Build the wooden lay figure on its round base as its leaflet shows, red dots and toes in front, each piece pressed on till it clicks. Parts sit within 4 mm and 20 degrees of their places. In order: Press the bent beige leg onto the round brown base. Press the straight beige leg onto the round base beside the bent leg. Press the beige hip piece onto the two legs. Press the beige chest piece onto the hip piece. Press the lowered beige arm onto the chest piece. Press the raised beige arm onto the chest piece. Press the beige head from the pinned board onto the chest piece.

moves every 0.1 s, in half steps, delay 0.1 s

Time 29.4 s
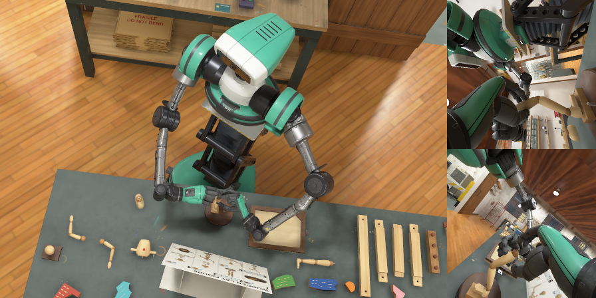C563 R539966426570572500572430500050t515514624i524579625m506579625r490540566l479539559e489945505 L548974428405519524485541410017t515472624i523441625m506439625r490457556l478458551e636913424

R498500501500500500500
R500500500
hold
hold
R500502500 L500500500
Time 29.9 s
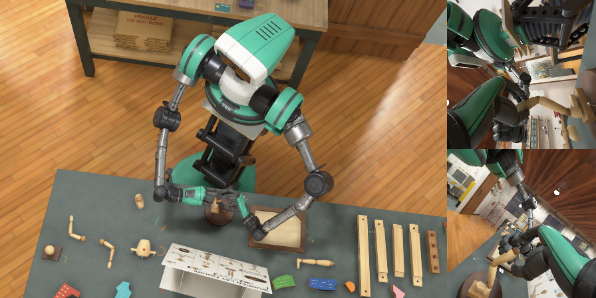C563 R539966426570572500572430500050t515514624i524579625m506579625r490540566l479539559e489945504 L548974428405519524485541410017t515472624i523441625m506439625r490457556l478458551e636913424

R498504501
R500506500 L500502500
R500506500
R501506502
R501506502
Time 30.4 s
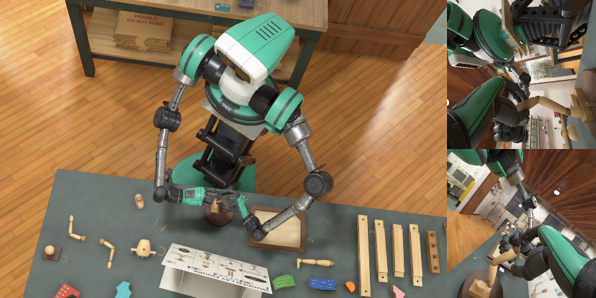C563 R539968426570572500572430500050t515514624i524579625m506579625r490540566l479539559e489945504 L548975428405519524485541410017t515472624i523441625m506439625r490457556l478458551e636913424

R500506500
R500504500
R500504500
R500506500
R500506500
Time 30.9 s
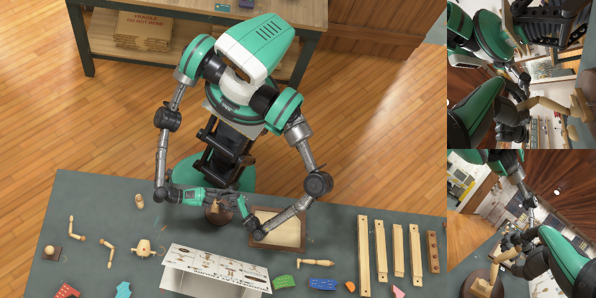C563 R539969426570572500572430500050t515514624i524579625m506579625r490540566l479539559e490945504 L548975428405519524485541410017t515472624i523441625m506439625r490457556l478458551e636913424

R500506500
R500506500
R500506500
R500506500
R500506500
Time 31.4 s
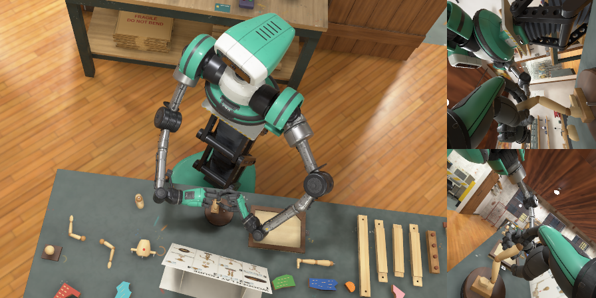C563 R539971426570572500572430500051t515514624i524580625m506580625r490540566l479539559e490945504 L548975428405519524485541410017t515472624i523441625m506439625r490457556l478458551e636913424

R500508500
R500510500m501498500
R502512499 L498500501
R502512501i499497500m500496500
R502514501m500495500
